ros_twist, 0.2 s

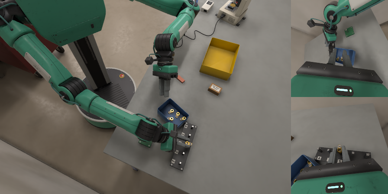R 825 194 57, 50 66 -56, 80 -60 0, 17. L 620 200 177, 63 -37 -68, -77 -21 -60, 21. Camera 920 -32 856, -42 20 -88, 49 87 -3

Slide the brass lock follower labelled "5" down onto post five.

right_twist: {linear: {x: 0.001, y: 0.001, z: -0.007}, angular: {x: 0.00, y: 0.00, z: 0.00}}
right_gripper: {position: 0.000}
left_twist: {linear: {x: 0.000, y: 0.000, z: 0.000}, angular: {x: 0.00, y: 0.00, z: 0.00}}
left_gripper: {position: 0.021}
